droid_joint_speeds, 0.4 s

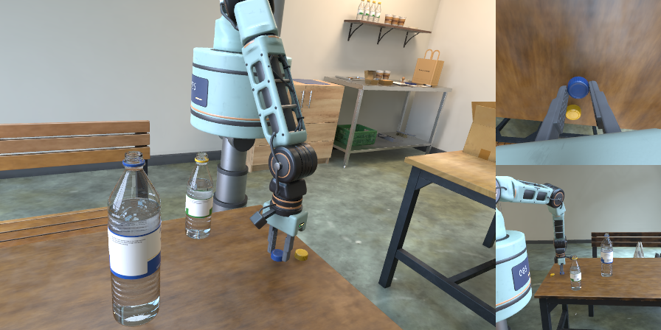R joints -63 90 21 68 -45 30 -96, 176 580 17, 0 0 -100, 34 -94 0, 30. Torso joints 389. Camera 587 1093 476, -48 -80 -35, -87 48 10

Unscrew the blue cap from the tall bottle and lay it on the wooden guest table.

[-0.01, 0.07, 0.00, -0.07, 0.00, 0.00, -0.02, 0.74, 0.000]
